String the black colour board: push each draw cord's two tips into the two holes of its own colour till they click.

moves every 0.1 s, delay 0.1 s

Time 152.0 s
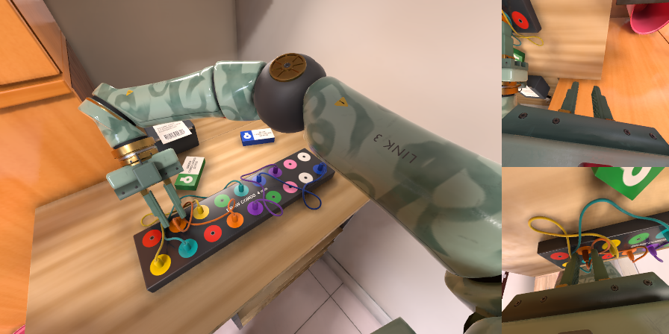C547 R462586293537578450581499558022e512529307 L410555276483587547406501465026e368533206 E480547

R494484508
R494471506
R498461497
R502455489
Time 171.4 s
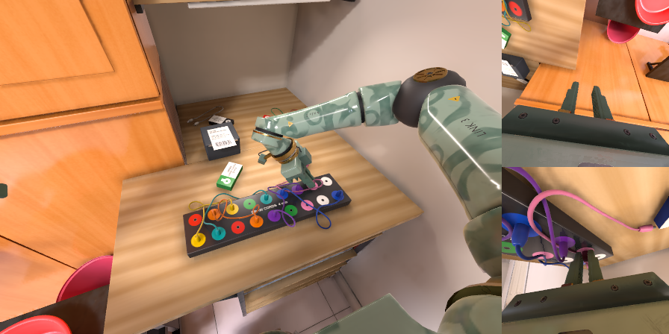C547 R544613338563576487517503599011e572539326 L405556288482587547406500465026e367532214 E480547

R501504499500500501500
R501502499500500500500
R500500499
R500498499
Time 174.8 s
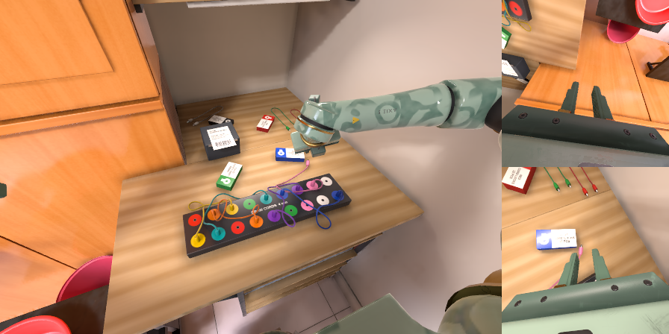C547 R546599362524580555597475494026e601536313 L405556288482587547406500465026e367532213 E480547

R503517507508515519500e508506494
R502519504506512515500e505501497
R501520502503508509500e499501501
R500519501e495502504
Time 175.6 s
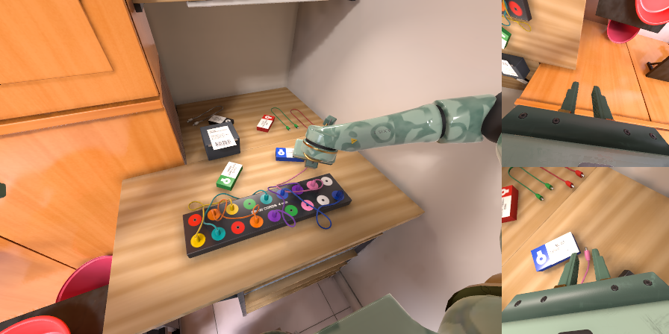C547 R547613365517580558596500471026e601539314 L405556288482587547406500465026e367532213 E480547

hold
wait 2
R502506501
R503511502499501499500e496499503
R502513501e492499505
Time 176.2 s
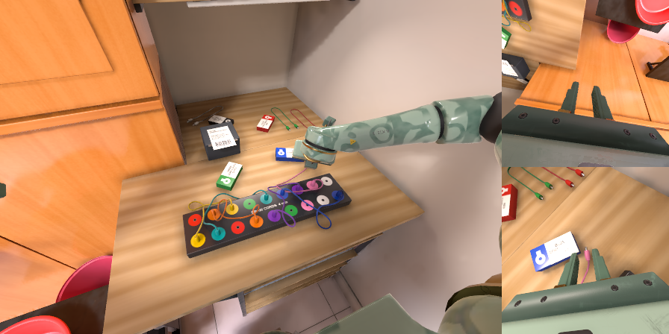C547 R548615365518580557596500471026e600540314 L405556288482587547406500465026e367532213 E480547

R500510500e494499504
R500508499e497501502
R501509499e497500502
R501509499499500500475
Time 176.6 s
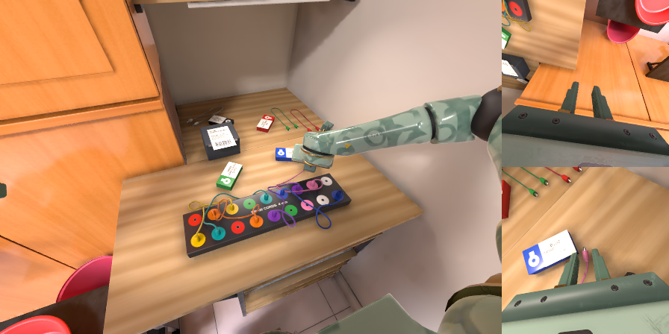C547 R548618366518579558595500470025e598539316 L405556288482586547406500465026e367532214 E480547

hold
hold
R500499501500500500500
L500500500
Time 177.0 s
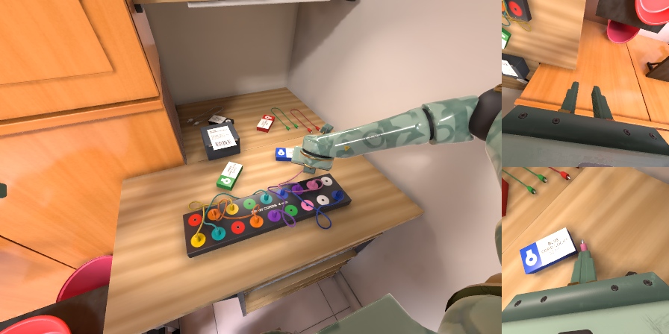C547 R548619365518580558595500470000e598539316 L405556288482587547406500465026e367532214 E480547

hold
hold
hold
hold
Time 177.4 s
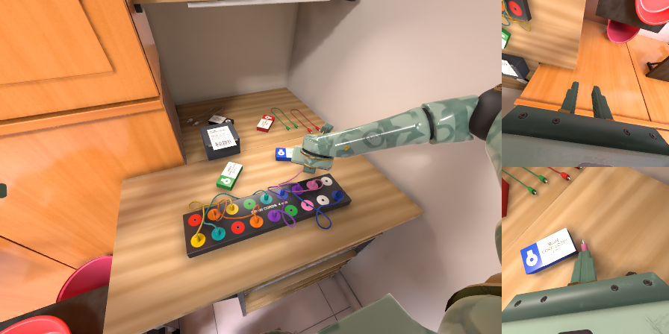C547 R548619365518579558595500470000e598539316 L405556288482587547406500465026e367532213 E480547

R499497496
R498494493500501501516e498490501
R497495494496506503500e494490503
R498499497492512505500e493495504
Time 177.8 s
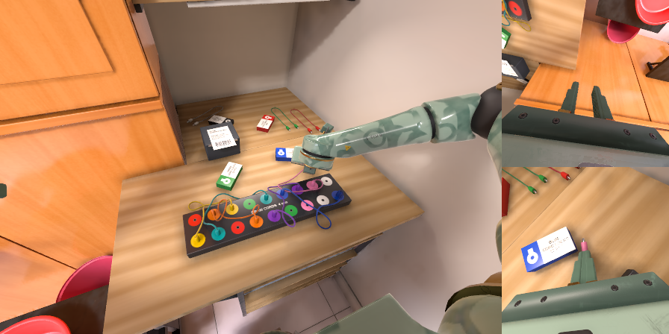C547 R547618364518580557595501468015e597536316 L405556288482587547406500465026e367532213 E480547

R498501498489515505500
R498501498489515506500
R498500497489515506500
R498500497490514505500
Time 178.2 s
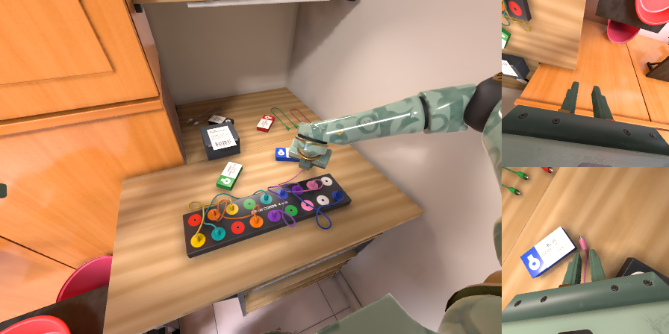C547 R546618363522589540586502449016e595536317 L405556288482587547406500465026e367532213 E480547

R498503499494509503500
R500506500
R501505499
R500503499
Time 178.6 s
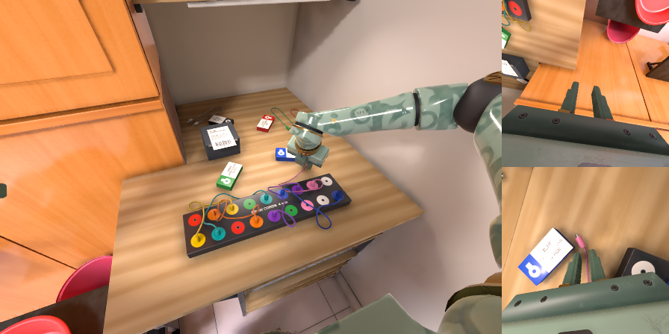C547 R546620362523593530580500440016e593537318 L405556288482587547406500465026e367532213 E480547

hold
R500500500
R500500500500500500484
hold
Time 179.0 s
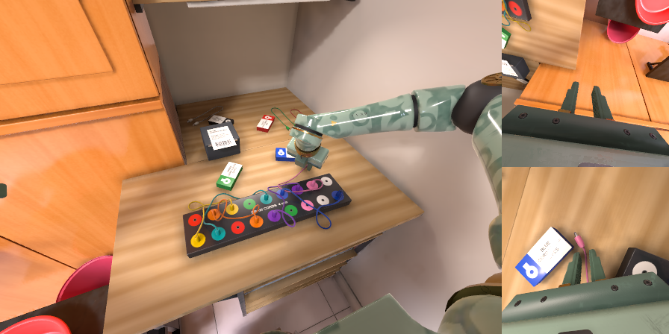C547 R546620362523593530580500440016e593538318 L405556288482587547406500465026e367532213 E480547

hold
hold
hold
hold
hold
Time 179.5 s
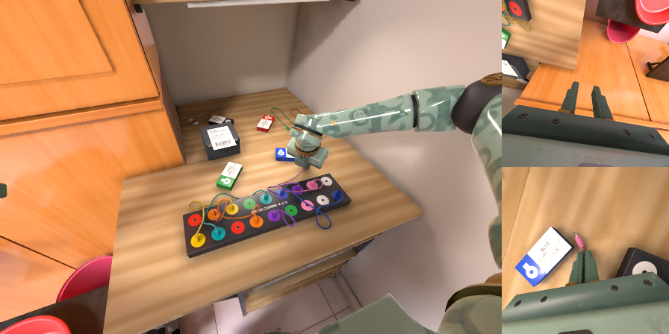C547 R546620362523593530580500440002e593538318 L405556288482587547406500465026e367532213 E480547

R502493501500501500500
R504488502500504501500
R505489502500509501500
R505494502500514500500
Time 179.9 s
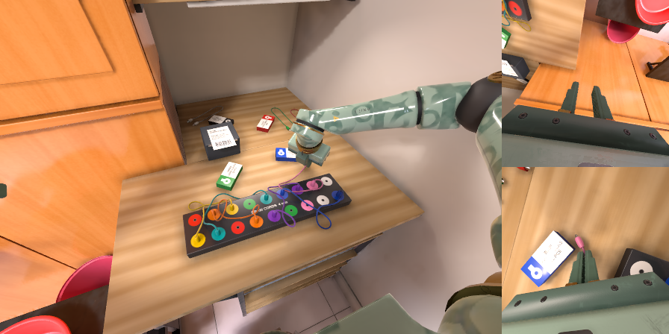C547 R547617363524593529576501435002e594536318 L405556288482587547406500465026e367532213 E480547

R505497503500520499500
R506498503500524500500
R506498503500526500500
R507499503500528500500
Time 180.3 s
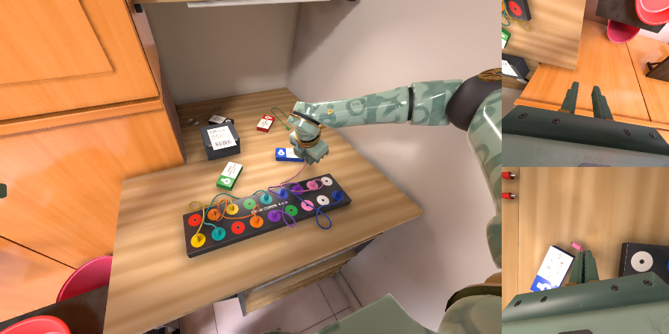C547 R549616364532593519551500414002e590537320 L405556288482587547406500465026e367532213 E480547

R507499504501529500500
R507500504501529500500
R507500503500527500500e489501504
R506500503500523500500
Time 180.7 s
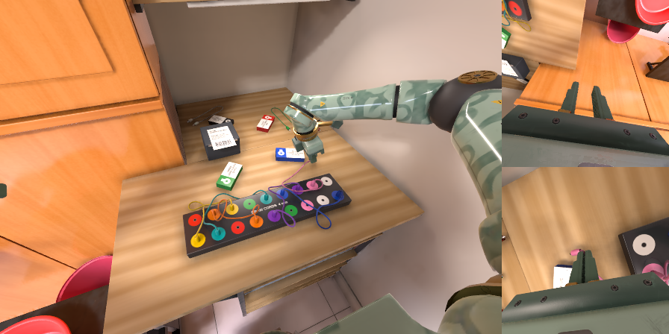C547 R552616366538593504511500401002e585539322 L405556288482587547406500465026e367532213 E480547

R505500503501519500500
R505502502500515500500
R506507502500508500500
R506512502500503500524
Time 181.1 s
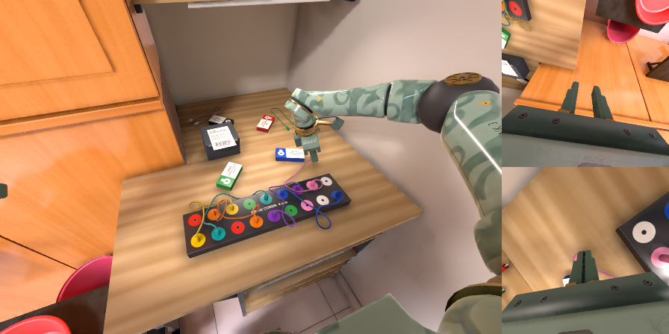C547 R554618367538593496489500401002e582540323 L405556288482587547406500465026e367532213 E480547

R504509502
hold
hold
hold
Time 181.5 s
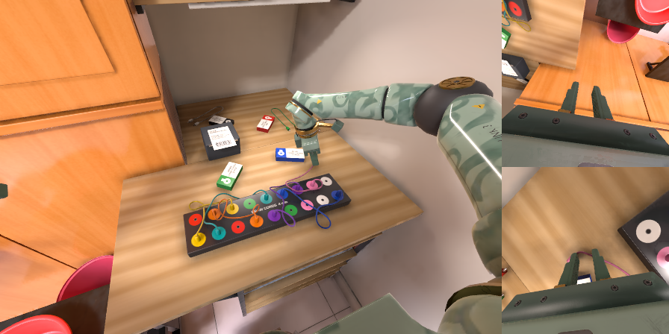C547 R554619368538592496488501401025e582541323 L405556288482586547406500465026e367532214 E480547

hold
hold
hold
hold
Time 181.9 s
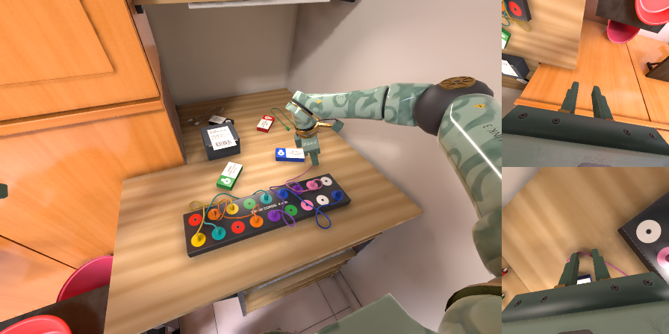C547 R554619368538592496488501401025e582541323 L405556288482586547406500465026e367532214 E480547

R503500500
R502493500
R498484501
R492477500500500501500
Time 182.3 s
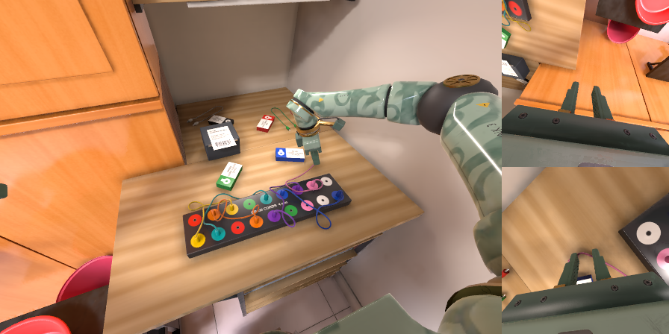C547 R554616368538592496488500401026e583539322 L405556288482587547406500465026e367532213 E480547

R486476501
R484479502
R489488501
R495495500
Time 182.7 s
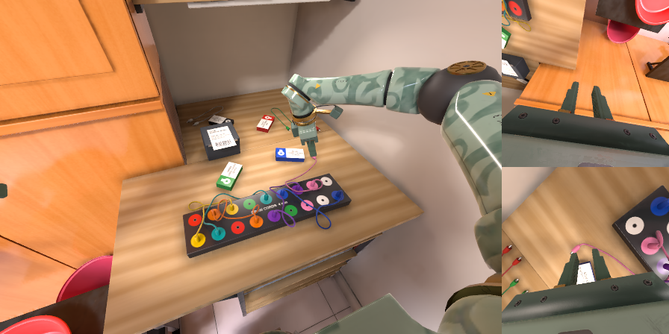C547 R549608368537593496489500401026e580535323 L405556288482587547406500465026e367532213 E480547

hold
hold
hold
hold
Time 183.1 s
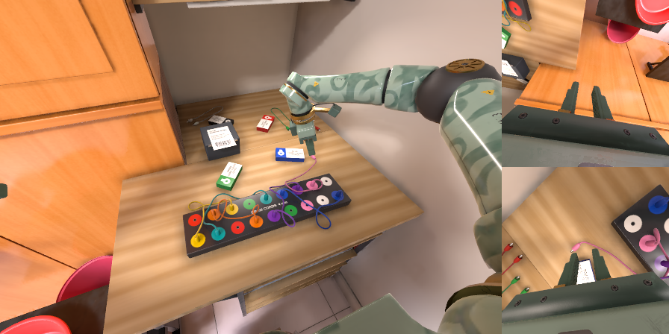C547 R549608368537593496489500401026e579535324 L405556288482587547406500465026e367532213 E480547

hold
R501500499
hold
R501500500
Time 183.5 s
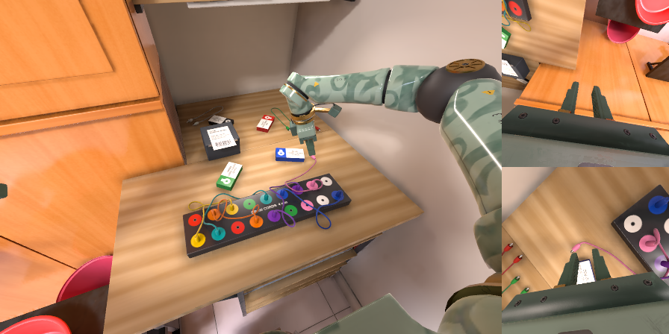C547 R549608368537593496489500401026e580535324 L405556288482587547406500465026e367532213 E480547

hold
hold
hold
hold
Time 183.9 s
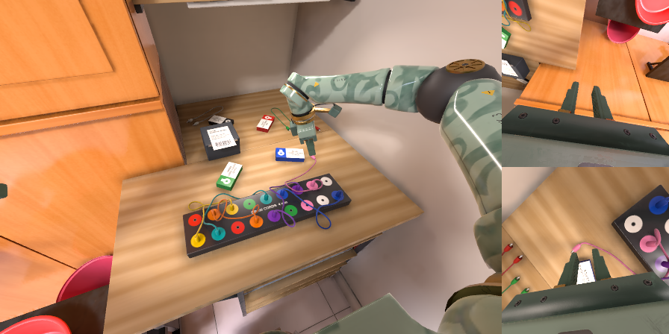C547 R549608368537593496489500401026e580535324 L405556288482587547406500465026e367532213 E480547

hold
hold
hold
hold
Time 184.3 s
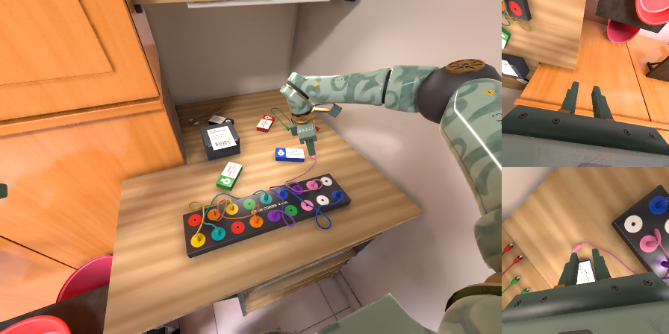C547 R549608368537593496489500401026e580535324 L405556288482587547406500465026e367532213 E480547

hold
R504500504500497500507
R507501509500494500500
R506502508500488500500
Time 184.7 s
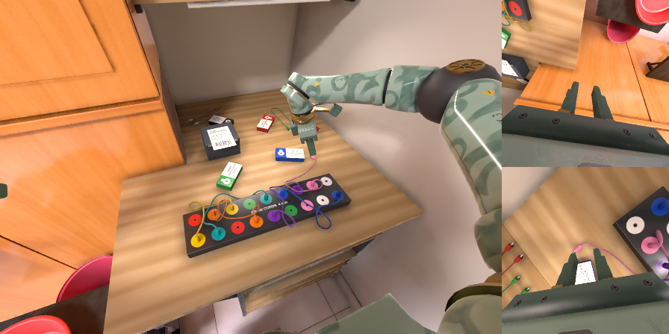C547 R550608370537593498493500400033e580535324 L405556288482587547406500465026e367532213 E480547

R503501504500481500500
R502500502500475500500
R501500502500471500500
R502501502500470500500
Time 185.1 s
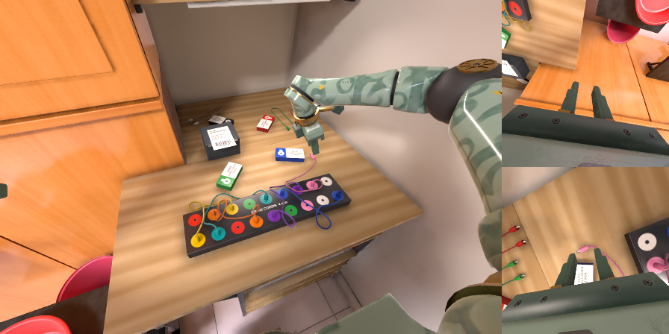C547 R551609372536593510526500404033e584535322 L405556288482587547406500465026e367532213 E480547

R502501502499469501500
R502501502499468501500
R502501502500468500500
R502501502500469500500
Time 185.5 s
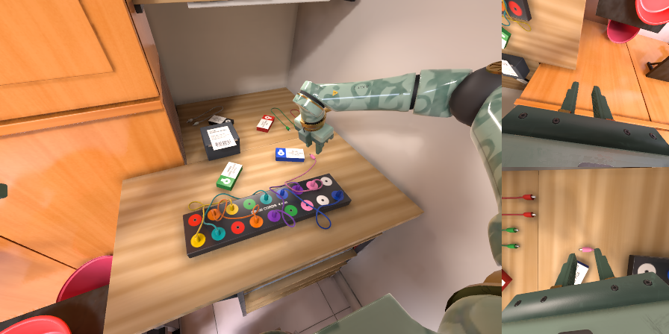C547 R552609373527593524567500426033e592534318 L405556288482587547406500465026e367532213 E480547

R502501502499469500500
R502501502499469500500
R502502502499469500500e516499490
R502502501499470500500
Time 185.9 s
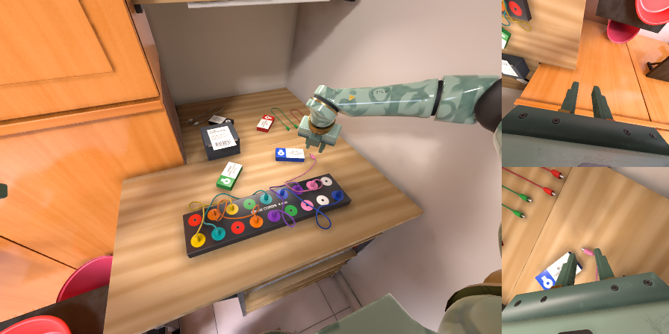C547 R553610374513594532593500463033e600534314 L405556288482587547406500465026e367532213 E480547

R501502501499473500500
R501502501500478501500
R502503501500483501500
R502506501500491500500
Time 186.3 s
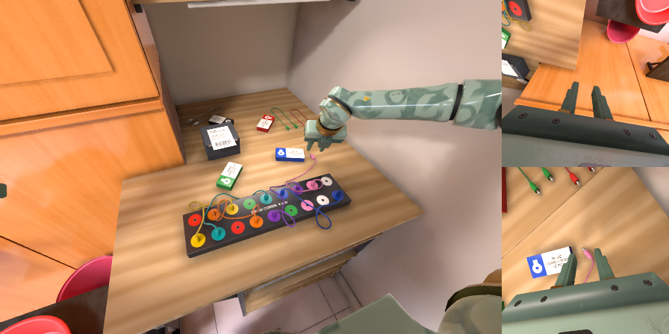C547 R553611375501594534600501496033e605535311 L405556288482587547406500465026e367532213 E480547

R501510501500497500500
R500508500
hold
hold
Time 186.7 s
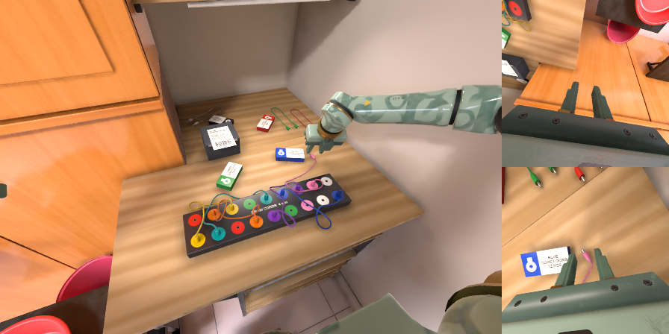C547 R554614375500594534600501499033e605537311 L405556288482587547406500465026e367532213 E480547

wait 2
R500506500500501499500
R500512500499502499500
R500514500
R500510500500501500500
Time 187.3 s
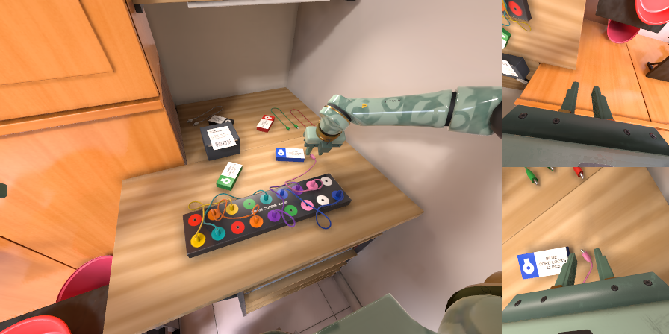C547 R554617375501594534600500497033e603538312 L405556288482587547406500465026e367532213 E480547

R500508499
R500505499
R500503499
hold
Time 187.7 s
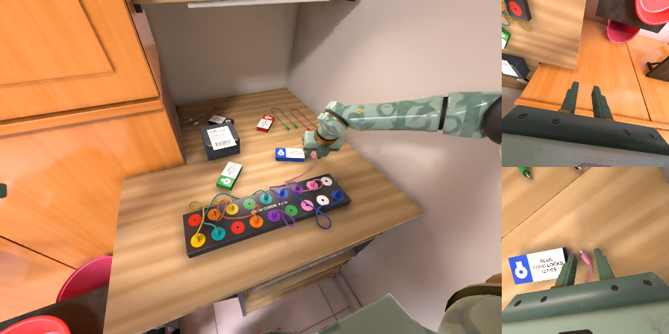C547 R554620375502594534600500496033e603539313 L405556288482587547406500465026e367532213 E480547

hold
R500501500500500500467
hold
hold
hold
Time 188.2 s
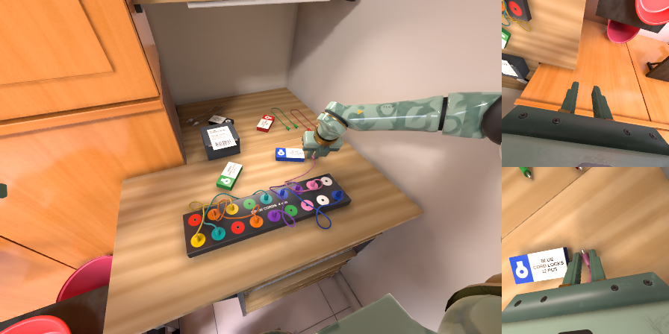C547 R553620375501594534600500496011e603539313 L405556288482587547406500465026e367532213 E480547

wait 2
R502493499500502500500
R503484499500504500500
R503480499500509500500
R503480499500514500500
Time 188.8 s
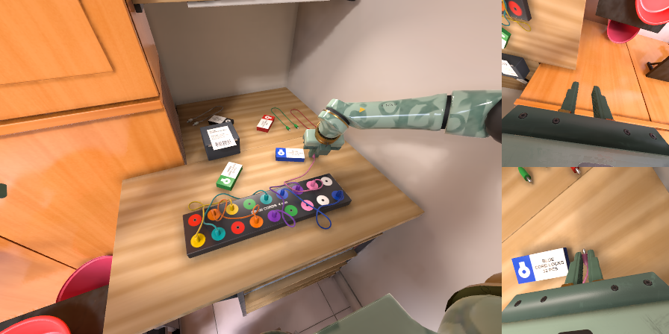C547 R554616375503594534600500492011e604537312 L405556288482587547406500465026e367532213 E480547

R503479499500520500500e495488503
R503475499500524500500
R505473499500526500500
R507473499500528500500
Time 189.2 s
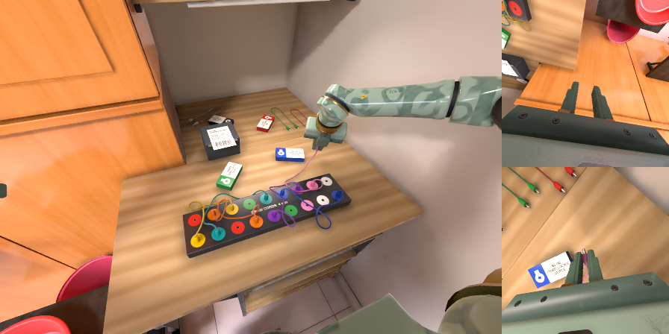C547 R556607375513594532593500463011e601532313 L405556288482587547406500465026e367532213 E480547

R510474498500529500500
R513480497500529500500
R514496497500529500500
R513514497500529500500
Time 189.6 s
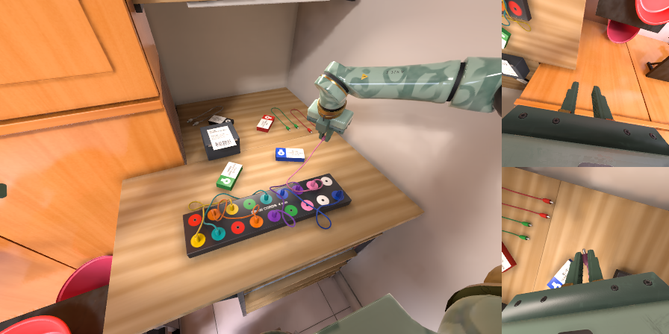C547 R560598374524594524569500428011e599530314 L405556288482587547406500465026e367532213 E480547

R509524498500528500500
R504525499501526500500
R501523499501524500500
R501520500501519500500e487507507
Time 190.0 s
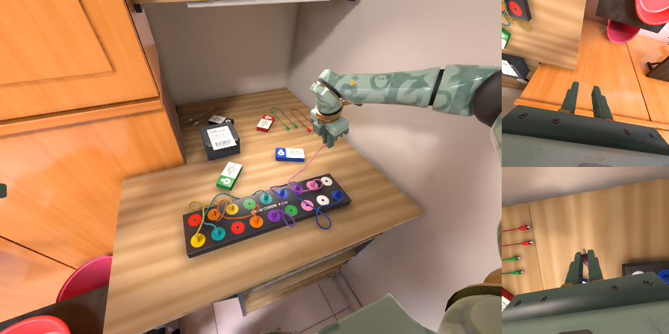C547 R563607373532594512535500406011e594535318 L405556288482587547406500465026e367532213 E480547

R501519500500513500500e490508505
R500520500500507500500e492509504
R500518499500503501500e497510502
R500513500
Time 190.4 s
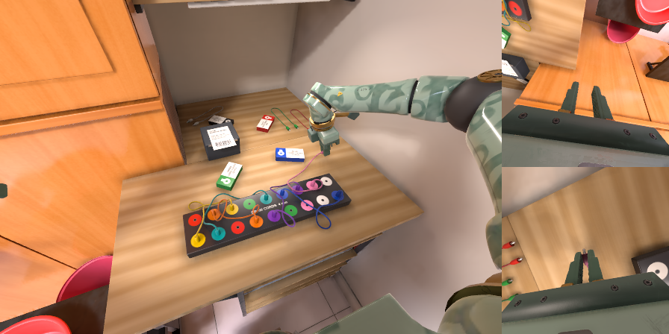C547 R563616373534594506518500402011e590539320 L405556288482587547406500465026e367532213 E480547

R500509499
R500505500
R500503500
R500502500500500500515
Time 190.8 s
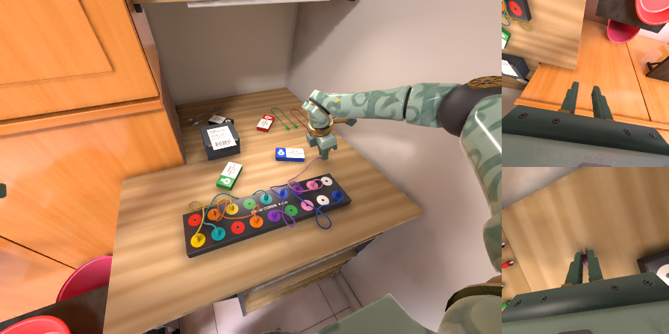C547 R563620373533594506518500402011e590540320 L405556288482587547406500465026e367532213 E480547

hold
hold
hold
hold
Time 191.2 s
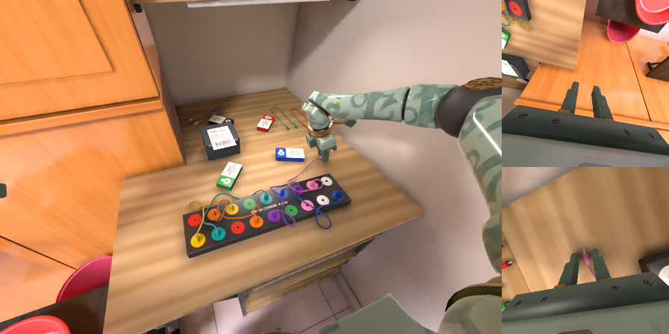C547 R563620373533594506518500402026e590540320 L405556288482587547406500465026e367532213 E480547

R501499499
hold
hold
hold
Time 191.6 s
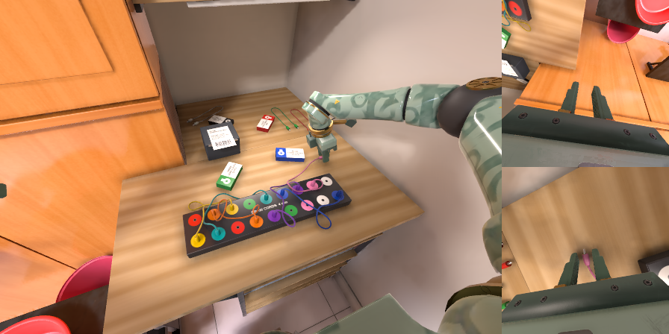C547 R563620373533594506518500402026e590540320 L405556288482587547406500465026e367532213 E480547

hold
hold
hold
hold
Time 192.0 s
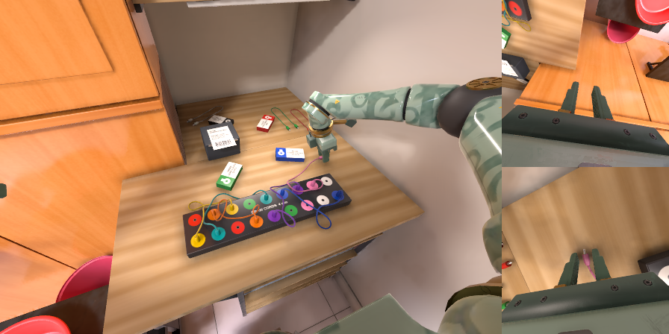C547 R563620373533594506518500402026e590540320 L405556288482587547406500465026e367532213 E480547

hold
hold
hold
hold
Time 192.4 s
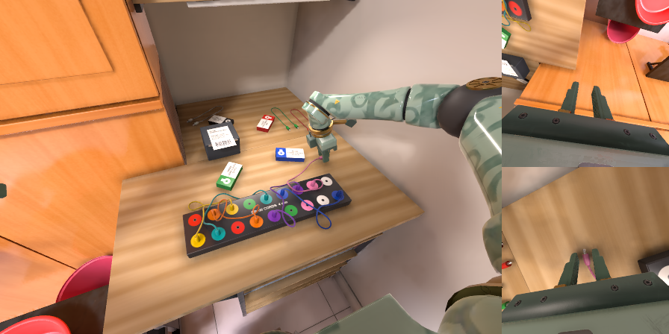C547 R563620373533594506518500402026e590540320 L405556288482587547406500465026e367532213 E480547

hold
R500491500501500497500
R499484500501500494500
R498482499502499490500
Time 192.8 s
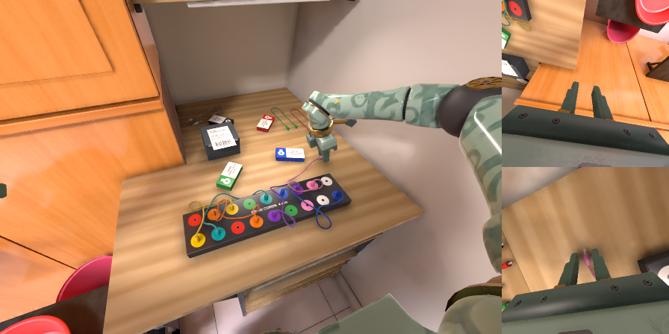C547 R563618373536593507518501402026e589538320 L405556288482587547406500465026e367532213 E480547

R499484499503498485500
R499485500504498482500
R498486500504499481500
R497492499503499484500
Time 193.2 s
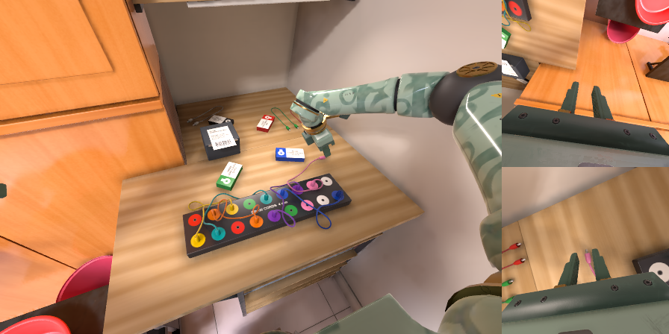C547 R563611373555583512521501402026e580534323 L405556288482587547406500465026e367532213 E480547

R497501498502499489500
R499508498
R500511499
hold
